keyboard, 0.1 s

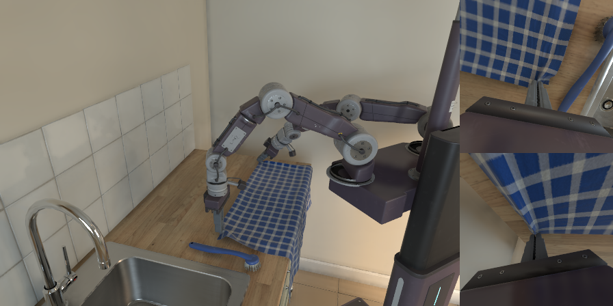R 138 716 1452, -46 75 48, -40 30 -87, 2. L -45 717 923, 1 100 0, -32 0 -95, 2. Camera 744, -1 43 90, 100 1 0

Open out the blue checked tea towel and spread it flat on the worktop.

R> a3 f2 w1 i1 j1 L> a2 f1 w1 z3
